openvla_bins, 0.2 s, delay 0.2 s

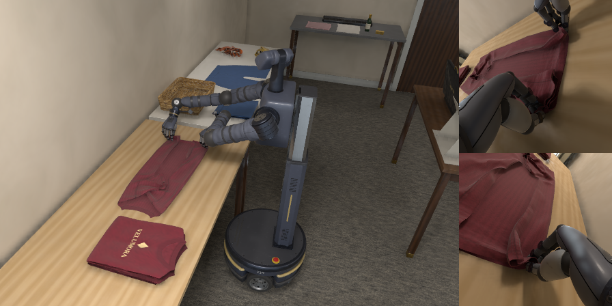R -362 -91 2317, -8 87 49, -35 44 -83, 1, tips 15 35 125, 21 50 126, 4 52 126, -12 47 122, -28 49 109. L -151 -50 2274, -12 84 53, 90 -13 41, 0, tips 15 -33 123, 19 -48 124, 5 -47 124, -13 -47 121, -28 -49 110. Base. Camera 1254, 4 -83 -56

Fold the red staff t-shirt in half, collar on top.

128 128 128 128 128 128 0 128 129 127 128 127 128 128 128 128 128 128 128 128 128 128 128 128 128 128 128 128 0 128 127 127 128 129 127 128 129 128 128 128 128 128 128 128 128 128 128
